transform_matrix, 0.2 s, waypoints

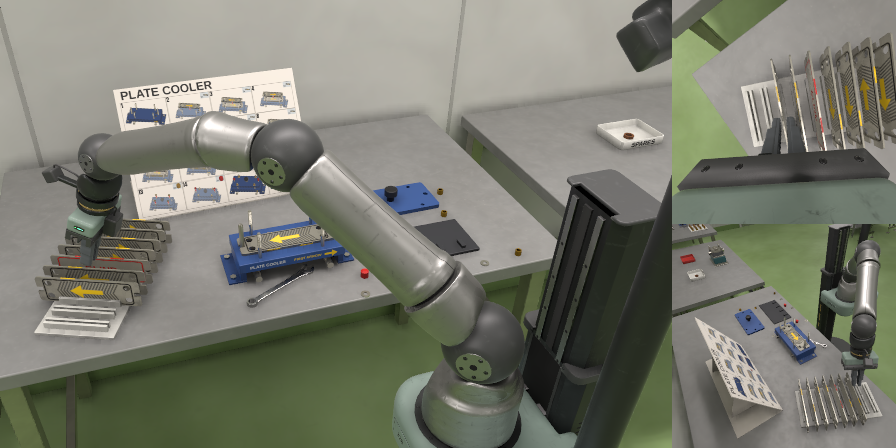R 578 -478 120, 28 -13 -95, -48 -87 -3, 8. Camera 461 558 856, -27 -77 -57, -95 32 2
matrix: 0.829 -0.485 0.279 0.578 -0.469 -0.874 -0.127 -0.478 0.306 -0.025 -0.952 0.120; gripper: 0.008

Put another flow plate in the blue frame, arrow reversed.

matrix: 0.884 -0.402 0.238 0.592 -0.388 -0.916 -0.104 -0.480 0.260 -0.001 -0.966 0.107; gripper: 0.009
